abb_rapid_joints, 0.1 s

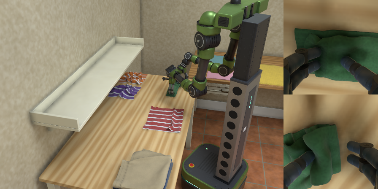R joints 2 0 97 33 -78 119, 500 -182 28, -1 -3 -100, -53 -85 3, 51, tips 0 -35 145, 12 34 147, -12 33 147. L joints -23 1 95 27 -68 134, 469 7 20, -1 2 -100, 41 -91 -3, 30, tips 0 24 145, 12 -23 147, -12 -23 147. Torso joints 678. Base. Camera -659 1669 1182, 57 -64 -51, -76 -65 -2
T_ROB_R: MoveAbsJ [2.1,0.3,97.4,33.1,-78.1,118.7], vmax, fine, tool0;
T_ROB_R: g_MoveTo 51.2;
T_ROB_R: Set_thumb [0.0,-34.6,145.4];
T_ROB_R: Set_index [11.5,33.8,146.8];
T_ROB_R: Set_middle [-11.5,33.4,146.6];
T_ROB_L: MoveAbsJ [-23.2,1.5,94.8,26.9,-68.0,133.6], vmax, fine, tool0;
T_ROB_L: g_MoveTo 30.2;
T_ROB_L: Set_thumb [0.0,24.2,145.5];
T_ROB_L: Set_index [11.5,-23.0,146.5];
T_ROB_L: Set_middle [-11.5,-23.1,146.5];
Set_torso [678.1];
Set_base [0.0,0.0,0.0];

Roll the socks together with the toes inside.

T_ROB_R: MoveAbsJ [2.0,0.4,97.9,33.0,-78.6,119.0], vmax, fine, tool0;
T_ROB_R: g_MoveTo 49.2;
T_ROB_R: Set_thumb [0.0,-32.6,145.4];
T_ROB_R: Set_index [11.5,31.8,146.8];
T_ROB_R: Set_middle [-11.5,32.4,146.6];
T_ROB_L: MoveAbsJ [-23.2,1.6,95.5,26.6,-68.8,134.0], vmax, fine, tool0;
T_ROB_L: g_MoveTo 31.9;
T_ROB_L: Set_thumb [0.0,24.7,146.1];
T_ROB_L: Set_index [11.5,-23.7,146.4];
T_ROB_L: Set_middle [-11.5,-23.4,146.5];
Set_base [0.1,-0.1,0.0];
